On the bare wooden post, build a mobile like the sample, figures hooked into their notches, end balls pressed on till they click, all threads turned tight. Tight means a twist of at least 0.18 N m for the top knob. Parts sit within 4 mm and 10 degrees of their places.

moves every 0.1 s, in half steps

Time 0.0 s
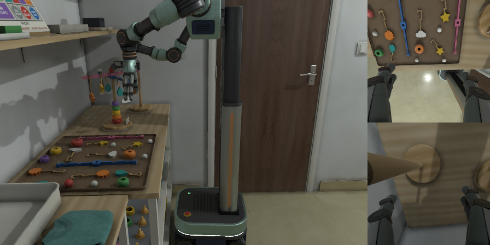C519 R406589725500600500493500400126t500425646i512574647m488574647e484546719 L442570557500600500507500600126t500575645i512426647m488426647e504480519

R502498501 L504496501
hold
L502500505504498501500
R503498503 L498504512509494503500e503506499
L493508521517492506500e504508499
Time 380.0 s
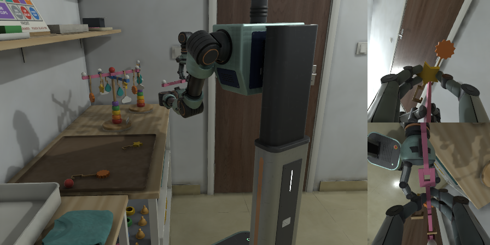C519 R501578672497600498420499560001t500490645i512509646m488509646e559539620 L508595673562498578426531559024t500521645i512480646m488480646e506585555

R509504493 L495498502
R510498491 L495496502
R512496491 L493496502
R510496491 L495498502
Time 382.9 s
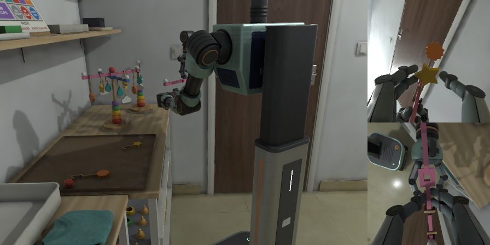C519 R503576671497600498420499560001t500490645i512509646m488509646e559543619 L506597674562498578426531559042t500530645i512471646m488471647e503583557

L483502475498500499500
L476506466492500497500
R501498496503500499500 L471528456476500490500
L471554450458500481500
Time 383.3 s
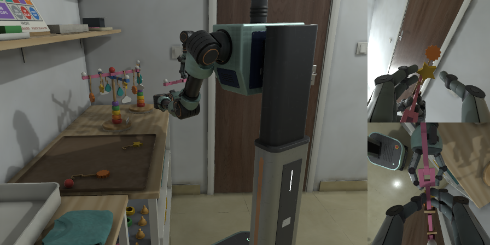C519 R503576671497600499420499560001t500490645i512509646m488509646e559543619 L501600668562503578427539556042t500530645i512471646m488471647e501587552

R501498498501500498500 L469578443439496474500
R503498499501500498500 L468590440428492470500
R503498497503500497500 L465592437424486469500
R503498497 L465586437428482470500
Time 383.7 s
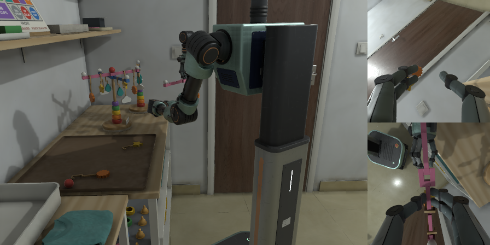C519 R503576671499600500420499560001t500490645i512509646m488509646e559543618 L493619655561528574437574523042t500530645i512471646m488471647e498591543

L474560453448486480500
L483536469466490488500
L495516485483494494500
hold
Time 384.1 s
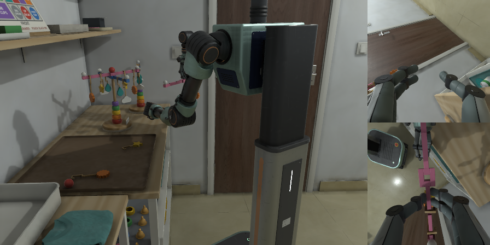C519 R503576671499600500420499560001t500490645i512509646m488509646e559543618 L489629648559542569445584496042t500530645i512471646m488471647e496592540

L503498499
hold
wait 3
R503492497e499486502 L503490499e498492506
R503480497e499476502 L503480499e498480506
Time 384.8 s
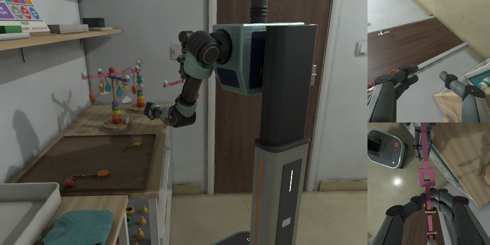C519 R503576671499600500420500560001t500490645i512509646m488509646e559542618 L489629648559542570445584496042t500530645i512471646m488471647e496591540

R503468497e499462502 L503468499e498468506
R503458497e499454504 L503458499e499460504
R503448497e499446504 L501448498e499456504
R503444497e499444504 L501446496e497456503
